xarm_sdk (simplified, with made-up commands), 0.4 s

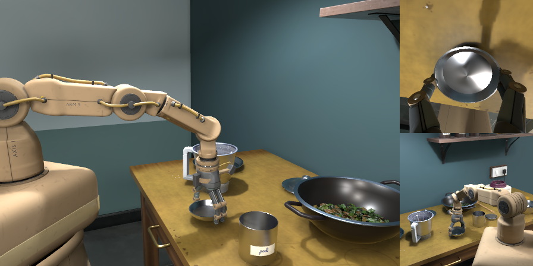R 385 -288 807, 6 2 -100, -53 -85 -5, 88, tips 0 -53 122, 10 50 123, -10 49 123. Camera -363 -572 1220, 90 37 -24, 38 -93 0
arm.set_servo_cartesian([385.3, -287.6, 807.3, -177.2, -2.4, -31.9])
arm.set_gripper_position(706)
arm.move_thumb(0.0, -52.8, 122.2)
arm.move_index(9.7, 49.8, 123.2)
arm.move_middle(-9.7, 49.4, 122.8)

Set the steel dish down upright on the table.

arm.set_servo_cartesian([385.6, -288.7, 795.6, -177.2, -2.8, -31.9])
arm.set_gripper_position(584)
arm.move_thumb(0.0, -43.4, 123.5)
arm.move_index(9.7, 42.3, 124.5)
arm.move_middle(-9.7, 42.1, 123.8)
